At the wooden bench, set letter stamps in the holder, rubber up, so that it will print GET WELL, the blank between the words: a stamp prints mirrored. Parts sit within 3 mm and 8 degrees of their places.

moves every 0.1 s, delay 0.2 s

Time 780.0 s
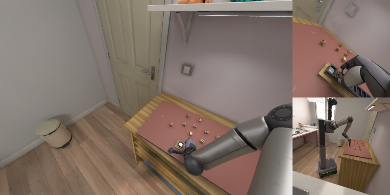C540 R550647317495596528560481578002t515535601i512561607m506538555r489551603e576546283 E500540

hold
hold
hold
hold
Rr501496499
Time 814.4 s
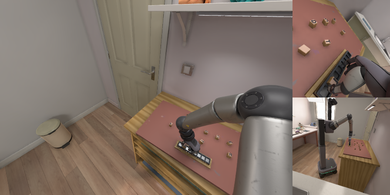C540 R556648315488599509581515443038t513505604i513574605m505536563r492534555e559538288 E500540

Ri501474497
Rt500527497i501473497
hold
Rt501528496i502472496
hold
Ri503471496
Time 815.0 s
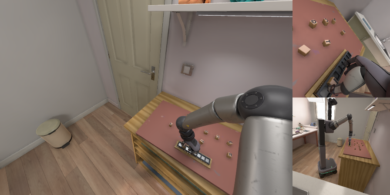C540 R556648315488599509581515443038t512505604i512574605m505536563r492534555e559538288 E500540

Rt502529496
Ri504470495
Rt502530496
hold
Rt502531496i503469495
Ri503469494
Rt502532495
Ri504468494
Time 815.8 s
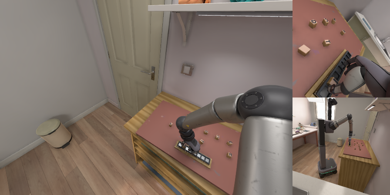C540 R556648315488599509581515443038t512504604i512573605m505536563r492534555e559538288 E500540

hold
Rt502533495
hold
hold
hold
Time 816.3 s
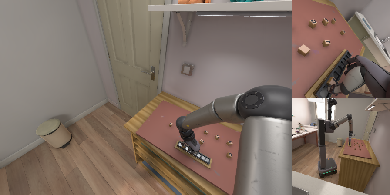C540 R556648315488599509581515443038t513504605i514573605m505536563r492534555e559538288 E500540

hold
hold
Ri502468493
hold
Rt502534494
Rt502534494
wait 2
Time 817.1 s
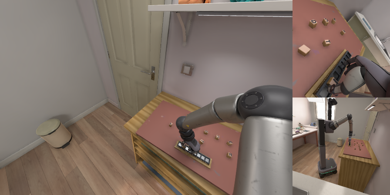C540 R556648315488599509581515443038t512504604i513573605m505536563r492534555e559538288 E500540

hold
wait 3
Rt503535493
hold
hold
hold
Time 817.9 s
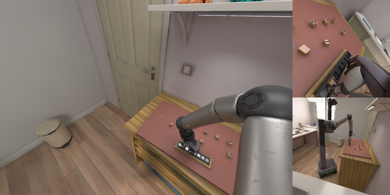C540 R556648315488599509581515443038t512504604i513573605m505536563r492534555e559538288 E500540

hold
hold
hold
hold
hold
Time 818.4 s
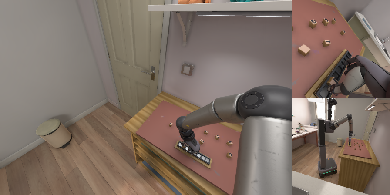C540 R556648315488599509581515443038t513504604i513573605m505536563r492534555e559538288 E500540

hold
Rt502534493
hold
hold
hold
hold
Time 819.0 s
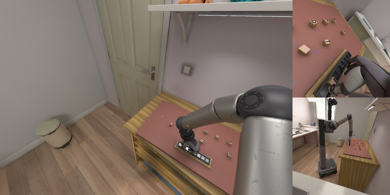C540 R556648315488599509581515443038t513504604i513573605m505536563r492534555e559538288 E500540

Rt502533493
Rt503533494i503468494
hold
Rt502532494
hold
